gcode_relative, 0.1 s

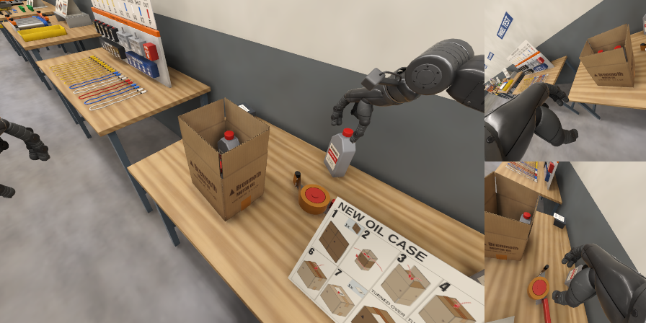R 544 -264 1151, 0 9 -100, 97 26 2, 58, tips 15 11 125, 23 83 126, 7 83 125, -10 40 66, -22 39 60. L 327 359 1221, 14 -1 -99, -99 9 -14, 58, tips 15 -11 124, 24 -83 126, 6 -84 126, -10 -40 66, -21 -39 59. Base. Head 0 43. Camera 73 0 1484, 72 0 -69, 0 -100 0

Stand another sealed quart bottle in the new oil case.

T1 G91 G1 X-9.9 Y-22.5 Z-0.9 A-0.3 B-0.1 C-0.5 S57.9
T2 G91 G1 X0.0 Y0.0 Z0.0 A0.0 B0.0 C0.0 S58.0
